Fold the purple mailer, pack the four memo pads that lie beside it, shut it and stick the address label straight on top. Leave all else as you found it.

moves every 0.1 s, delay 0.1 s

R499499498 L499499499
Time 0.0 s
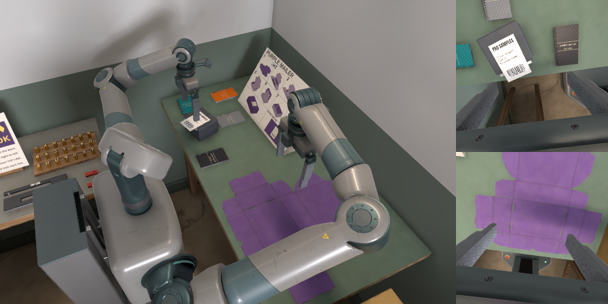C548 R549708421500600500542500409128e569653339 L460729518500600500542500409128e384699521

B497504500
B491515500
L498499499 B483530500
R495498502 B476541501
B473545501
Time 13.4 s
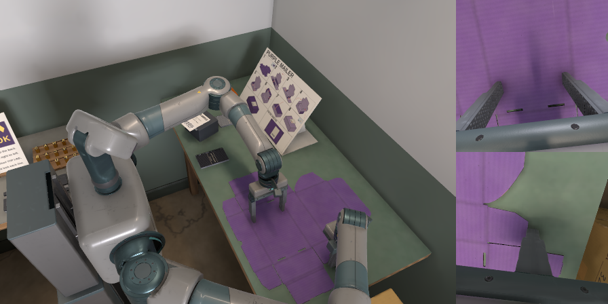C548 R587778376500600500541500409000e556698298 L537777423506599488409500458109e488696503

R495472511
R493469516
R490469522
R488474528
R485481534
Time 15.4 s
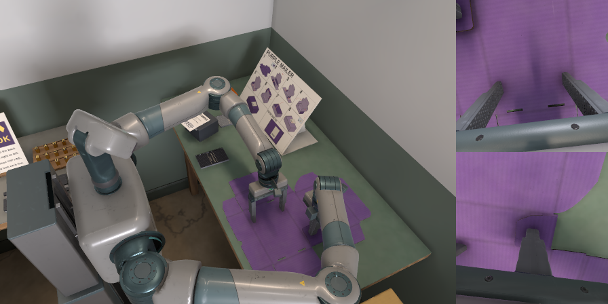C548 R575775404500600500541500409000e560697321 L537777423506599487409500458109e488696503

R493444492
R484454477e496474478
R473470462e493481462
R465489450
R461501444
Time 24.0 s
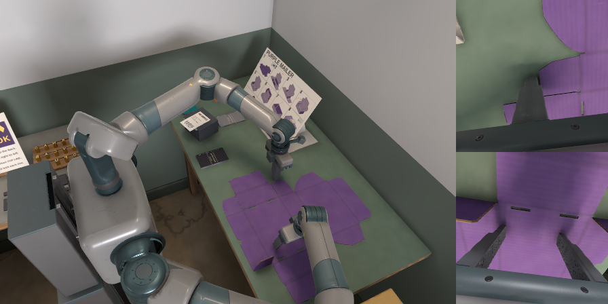C548 R553777397489596525409500459095e555701296 L547778467500600500541500409000e478693513

L503500492
L502494494
L502488493
L503479491
L504472488
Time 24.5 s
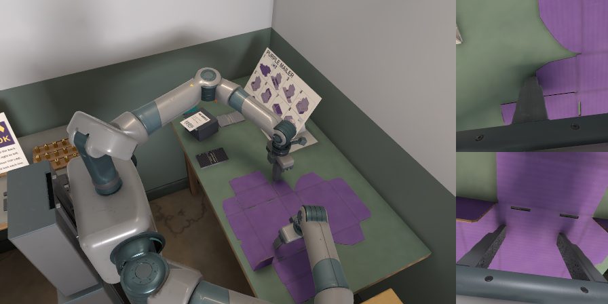C548 R553777397489596525409500459095e555701296 L548777466499600501541501409000e479693512

L507468482e507482490
L509469476
L512475470
L514482464
L516492459
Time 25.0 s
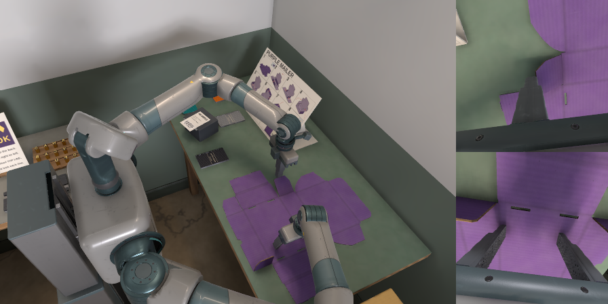C548 R553777397489596525409500459095e555701296 L550765462499600501541502409000e482686509

L518501457
L517505460
L515509463e522507470
L513516467e520509472
L511522472
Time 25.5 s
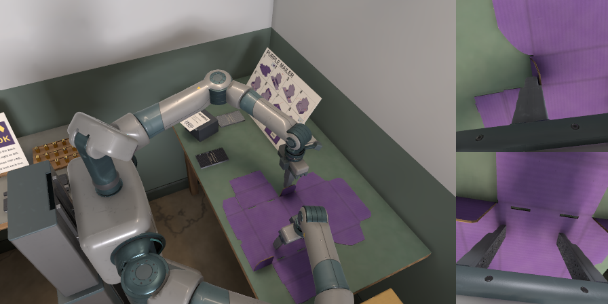C548 R553777397489596525409500459095e555701296 L556765446499600500540501409000e490687498

L509526478
L506526485
L504522491
L501515496
L500508499
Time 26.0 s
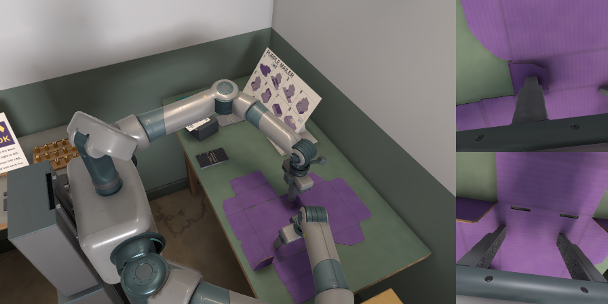C548 R553777397488596525409500459095e555701296 L560774438499600500540500409000e495692491

L500502500
L500487500
L499471500
L496453501e496472502
L489444502
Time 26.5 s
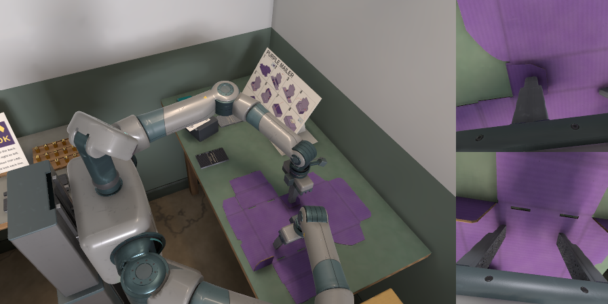C548 R553777397489596525409500459095e555701296 L560773437500600500540500409000e496691491

L472453505
L454470508
L439488510
L432501511e470494540
L430509511e470498538
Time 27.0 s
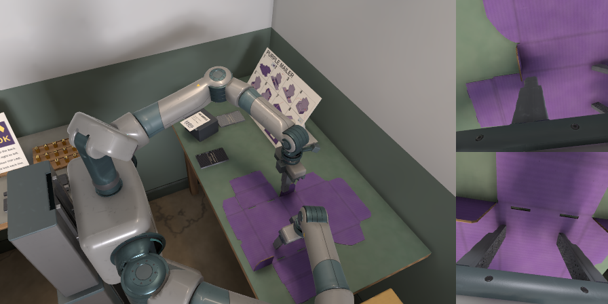C548 R553777397488596525409500459095e555701296 L547757439501600500540500409000e486680502

L430515510e470501536
L430519510e470505535
L430522510e471508532
L430523511
L431523510
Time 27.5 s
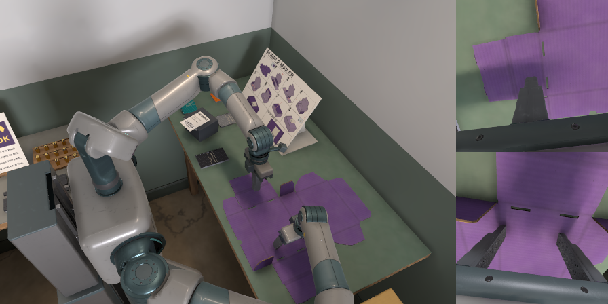C548 R553777397489596525409500459095e555701296 L523762442501600500540500409000e477681512

L434521510
L440519508
L457513506
hold
hold
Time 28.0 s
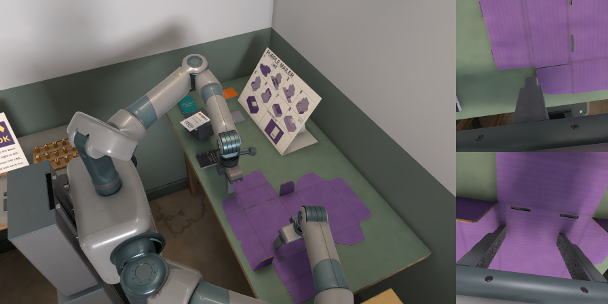C548 R553777397489596525409500459095e555701296 L499770446501600500540500409000e467685522

hold
hold
hold
L500512500
L501522500
L501524499
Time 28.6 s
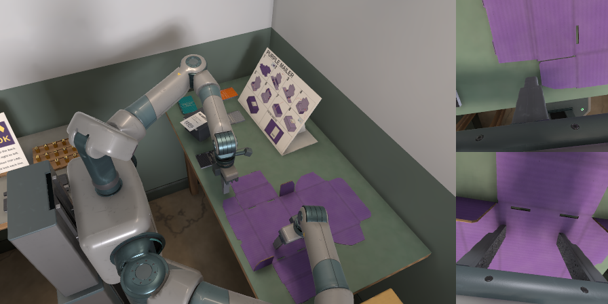C548 R553777397489596525409500459095e555701296 L497771446500600500540500409000e466686523

L502517498
L503509494
L503504491e510499492
L503501491e510498491
L503498493
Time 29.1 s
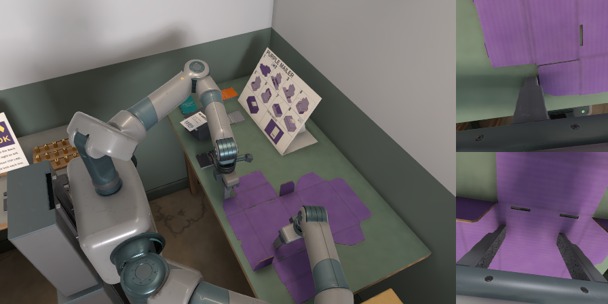C548 R553777397489596525409500459095e555701296 L498778445500600500540500409000e468690521

L502493495
L502486494
L504478492
L505472489
L507470484
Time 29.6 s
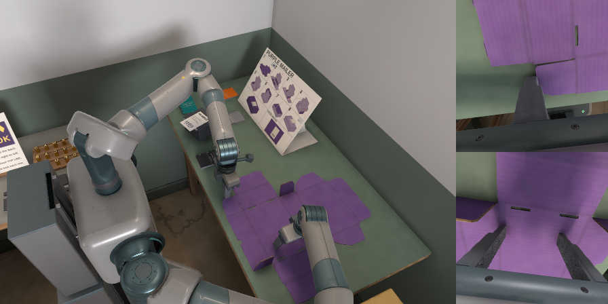C548 R553777397489596525409500459095e555701296 L498775444499600501541501409000e470687520

L510469479
L512475473
L515481466
L517491461
L519500458
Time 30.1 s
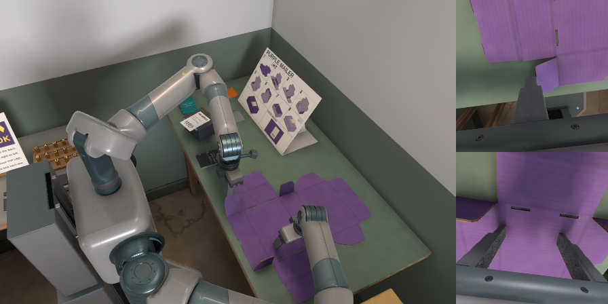C548 R553777397489596525409500459095e555701296 L501763437499600501541502409000e475680514

L517505460e530502466
L515510462
L513516467
L511522472
L509525479
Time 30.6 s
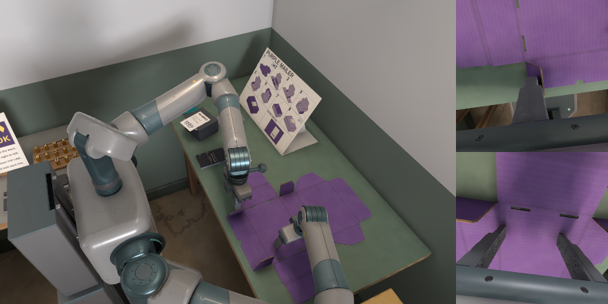C548 R553777397488596525409500459095e555701296 L508766422499600500541501409000e487681502

L506526484
L504522490
L501516495
hold
L499501500
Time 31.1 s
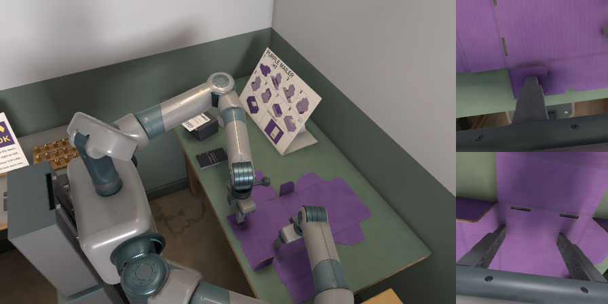C548 R553777397488596525409500459095e555701296 L510774416500600500541500409000e492687496

L499484501
L499467501500502500510
L497451501499507500507
L492446501498515501500
L485455502496526502507e486476514
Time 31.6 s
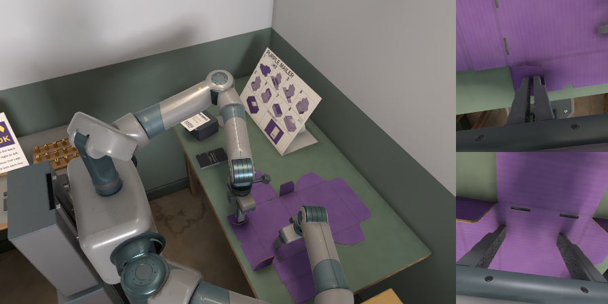C548 R553777397488596525409500459095e555701296 L510766416500600500537500407004e490681497

L479470503495536502515
L474485503494542503500
L472493504494545503507
L471497504494546503500
L471499505494547503508
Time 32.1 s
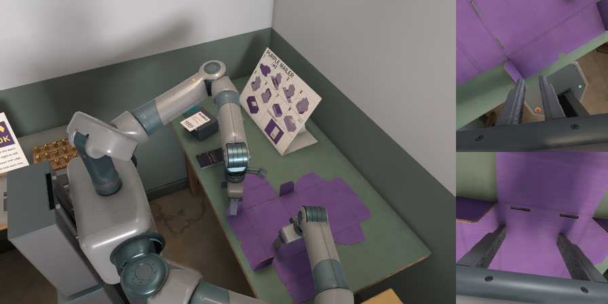C548 R553777397488596525409500459095e555701296 L503756416496600495496495400026e486679502

L471501505493547503500
L472503505493547503505
L474507504493547503500
L476514504494547503500
L482526503494544503500
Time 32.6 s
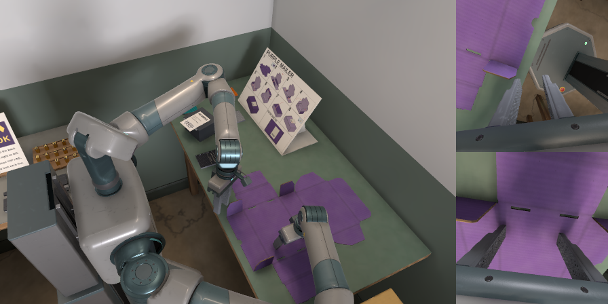C548 R553777397489596525409500459095e555701296 L492756418488599491439485422039e483685507

L488535502495539502500
L493531501496527501500
hold
hold
L500502501500502500500
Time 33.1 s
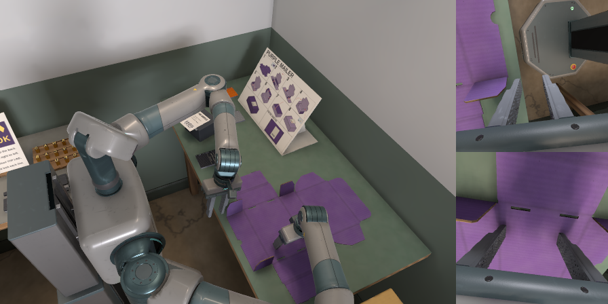C548 R553777397489596525409500459095e555701296 L487767418481598492411480459039e484697507

L500501501
hold
hold
L507501503e499498501
L514502507
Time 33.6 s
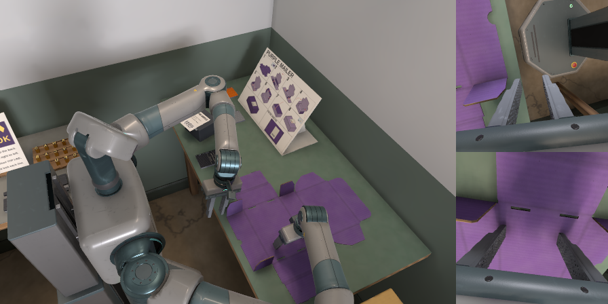C548 R553777397489596525409500459095e555701296 L487767419481598492410480461039e484698507

L518500508501499497500
L518497509502500494500
L516492507504500490500
L516489507505500488500
L518487508506500486503
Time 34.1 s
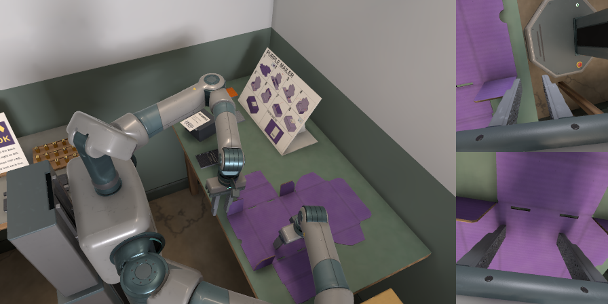C548 R553777397489596525409500459095e555701296 L492767421485599494410484461038e483695508

L521485509507500484503
L525486510507500482500
L529488512508500482500
L532492513508500481500
L536496514508499481500
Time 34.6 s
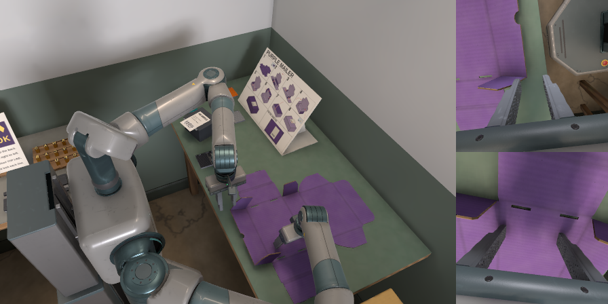C548 R553777397489596526408500460094e555701296 L499762424504600502408505460040e484687506

L543501516508499481500
L548504514507499481500
L544505500501500485500
L535506482494500491500
L526509463483501499500e502523501
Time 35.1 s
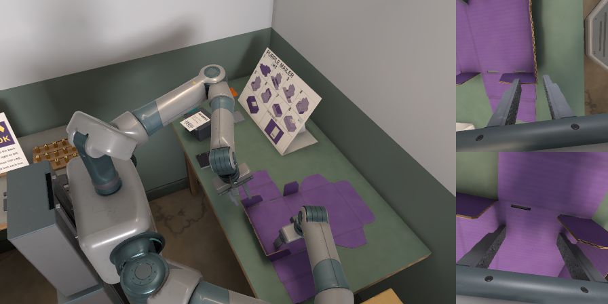C548 R553777397489596526408500460094e555701296 L515761429528595512413530461041e485685504

L520515450475502506489
L517520441468505513500
R497507499 L514523439466507516488
R500495500499499499500 L510517453473506513500
R507483500497499497495 L504511471482503507491
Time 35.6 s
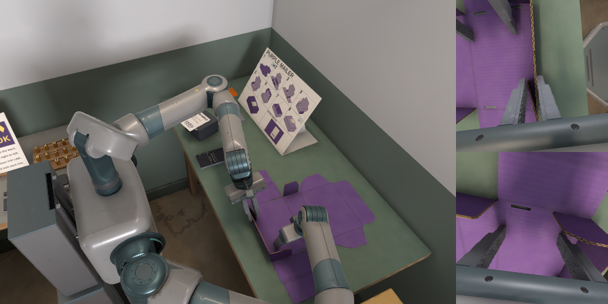C548 R553777397489596526408500460094e555701296 L523766412520596483410511458019e486698505

R527480504492500493500 L500506486491501502481
R549481508487500487497
R562490511483501484500 L496503497498500500500
R564496511483501484500e511481555
R548498508487501488500
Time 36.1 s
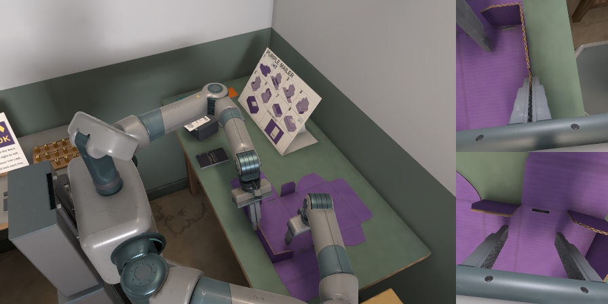C548 R565772399498599515409505460086e558696305 L525769405514594469408501460002e485704505

hold
hold
hold
R501499500
hold
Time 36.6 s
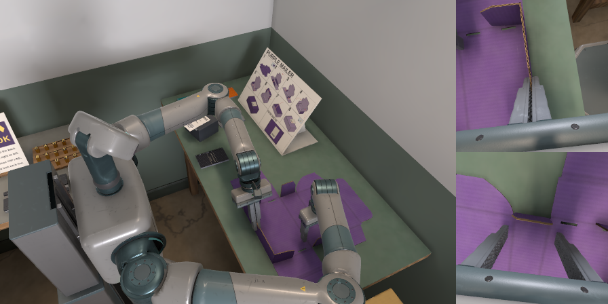C548 R577772401509600504409510460086e559692315 L525769405514594469408501460002e486704505

R501499497 L497504498
R507499482500501500500 L497509498
R514499467 L497514498
R514500467 L497515498
R508500477
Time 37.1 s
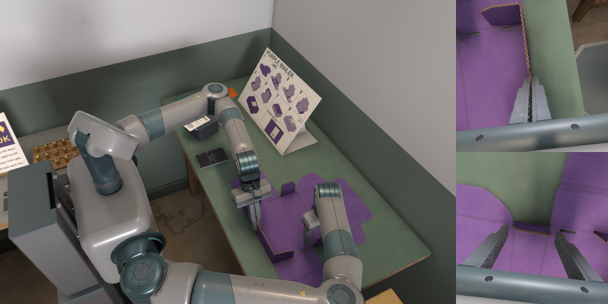C548 R580771394509600504409510461086e558692309 L525769405515594469408501460002e486705505

R497501488
R488500492500500499500
R484498493501500496500 L497515499
R485494493502500493500
R484493494504500490500
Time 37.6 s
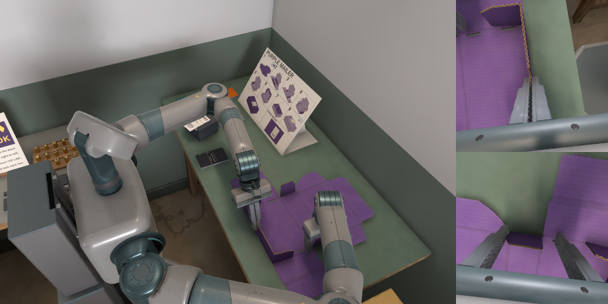C548 R578771391512599505409513461088e558693305 L525769405515594468408501460002e485705505

R483492494504500489500
R481487493502500495500
R477484491499500504500
R474481490494500514500e500486504
R472480489492500521500e501484509
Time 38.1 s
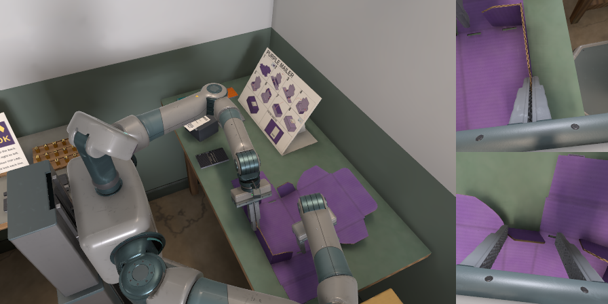C548 R573766388521597509410523462088e556691298 L524769405514593467408500462002e485705506

R469482488491499522500
R467485488492499521500
R465490486494499515500
R464496486496500510489
R463502487498500503500
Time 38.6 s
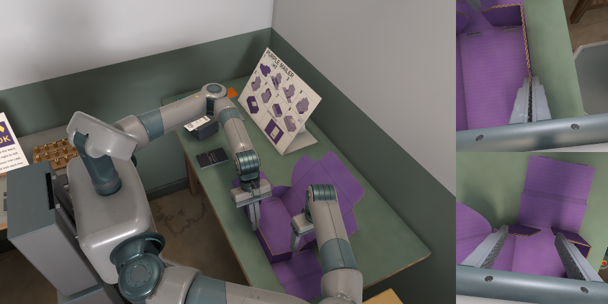C548 R562759384499600500408499461087e556685300 L524769405514593467408500462002e485705506

R465507490500500499500
R474510494501500497500
R484512497
R493510499500500500500
hold
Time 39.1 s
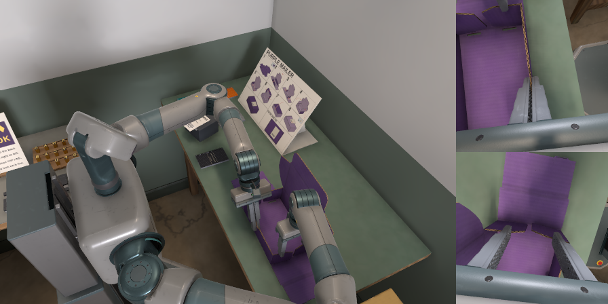C548 R553761381501600501408502461076e555686296 L524769405514593467408500462002e485706506

hold
hold
R498507499 L500508500500498501524
L500499500
L500484499
L499461502500497501496
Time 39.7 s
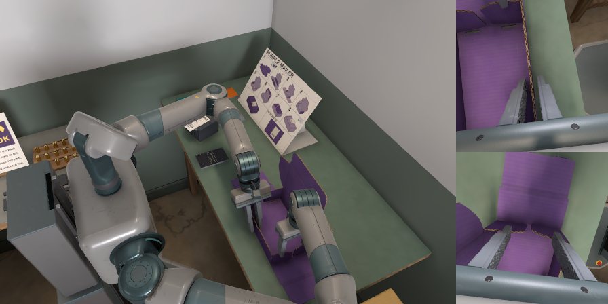C548 R552761381500600500408500460076e555686296 L524771405513594468408500461026e485707506

L496456517501489503500
L494462535503479506492e484465519
Re501502503 L492474554504469508500
L490484567505462510496
L488493574506458511500
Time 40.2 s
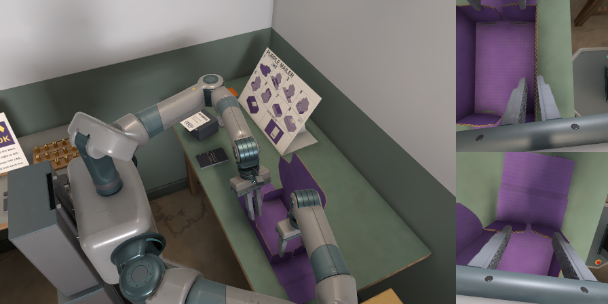C548 R552761381500600500408500460076e555686296 L523757412515595472416497446018e481696510

L488499577506456512496
L490504577506456513500
L492509577506456513497
L494514576506456512500
L495518576507455512495
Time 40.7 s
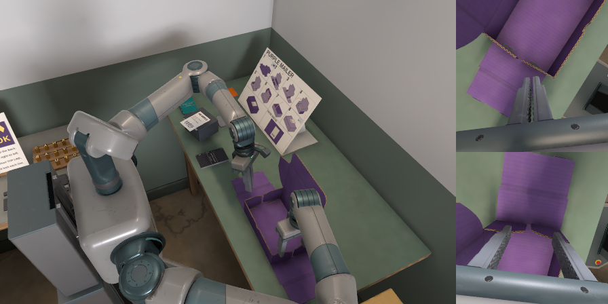C548 R552761381500600500408500460076e555686296 L519756441511598486460492409005e467691523

L495520575507455512500
L495522572507457512500e477505515
L496529560505465510500e481508512
L497534543504474507500e488514508
L497528525503485504500e493513505
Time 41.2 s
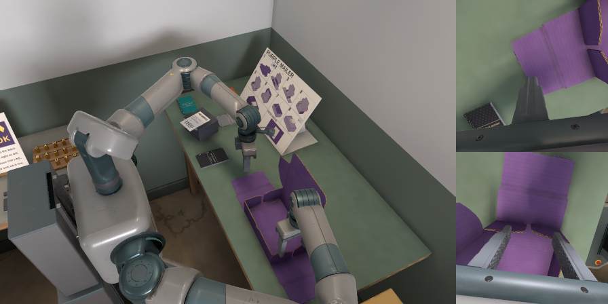C548 R552761381500600500408500460076e555686296 L517764469500600497517497402000e456692530

L498517512
hold
hold
hold
L500500500500500500500
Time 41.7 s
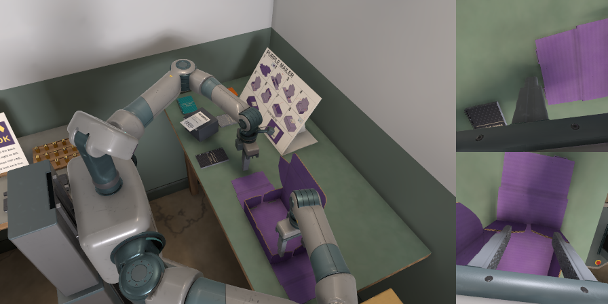C548 R552761381500600500408500460076e555686296 L516772476497600499530500405000e454696531

L500502500
L500510499
L500518497
L500520496
L501515495
L502508493
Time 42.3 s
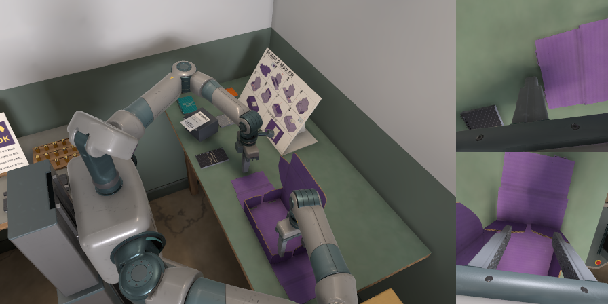C548 R552761381500600500408500460076e555686296 L517776475496600499530500405000e455698531

L503503491
L502501491
L502500493501500498500
L501498496503500491500
L501495497506500483500
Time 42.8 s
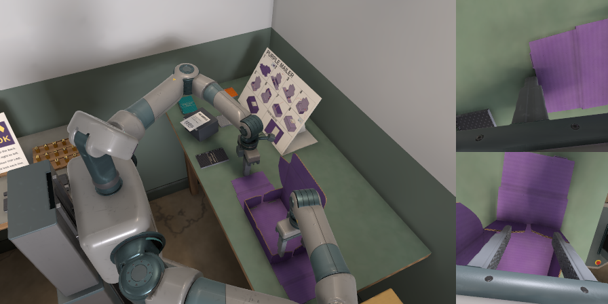C548 R552761381500600500408500460076e555686296 L517778473497600500530501405000e457699530

L500492497508500476500
L500487496509499474500e482497511
L501480494505494479500e488495507
L502473491500488487500e496489502
L504463486497487495500
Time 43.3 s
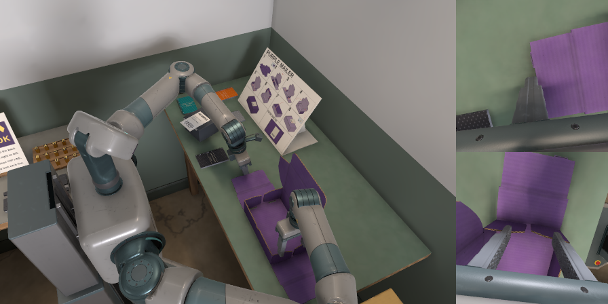C548 R552761381500600500408500460076e555686296 L518774472524596511534502406000e451698533

L507456481496490501500
L510451473495496507500
L513452466494500512500
L515457460494503515500
L517462456494504516500
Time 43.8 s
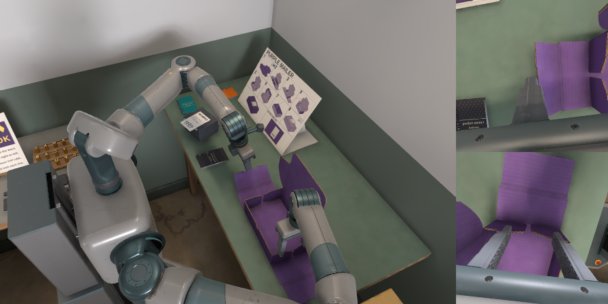C548 R552761381500600500408500460076e555686296 L520760466520597509543499410000e457690529

L517469454494505516500
L517475454494505514500
L516482456e538488463
L515489458e532491467
L514494460
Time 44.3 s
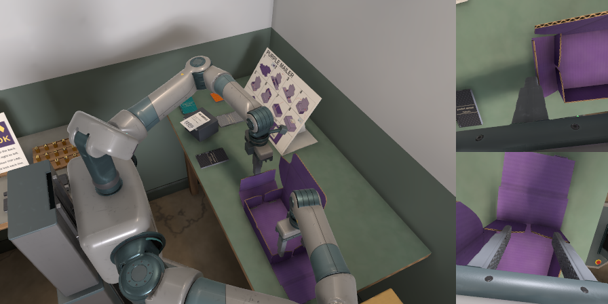C548 R552761381500600500408500461076e555686296 L527748450501600501538500407000e474683516

L514498462
L513504465500500500500
L511512470500500500530
L507522480
L503529491500500500540
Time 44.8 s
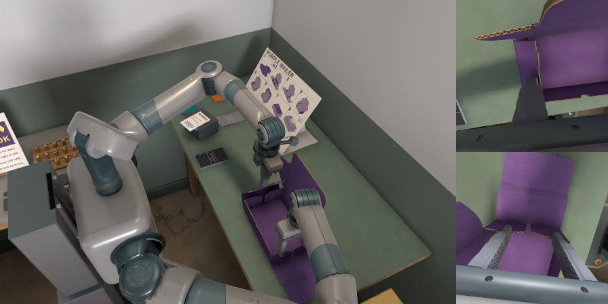C548 R552761381500600500408500461076e555686296 L532747436499600500537501407003e484682505

L500531499499500500535
L498530502500500500531
L498528503500500500500
L498527502500500500496
L499526500
